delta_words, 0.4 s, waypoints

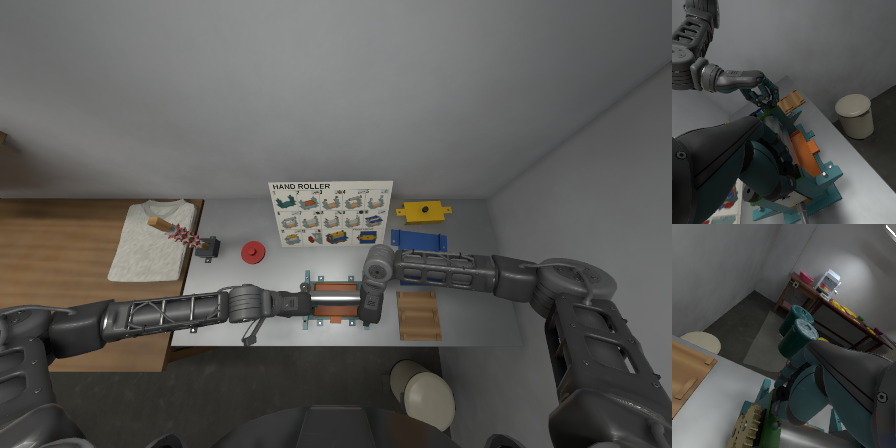R 105 755 7, 1 100 -1, -18 -1 -98, 16, tips 15 29 124, 25 59 125, 5 61 125, -10 41 59. L -105 755 9, 1 100 1, -100 1 -6, 16, tips 16 -30 124, 23 -62 125, 6 -61 125, -10 -41 57. Base. Head 0 69. Camera 1722, 0 93 36, 100 0 0

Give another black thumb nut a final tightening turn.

R near 2 cw 42 close 15t502529488i496486494m500485493r500501498 L down 1 near 1 cw 37 close 15t503469487i498515495m500513495r500499499 B500500500
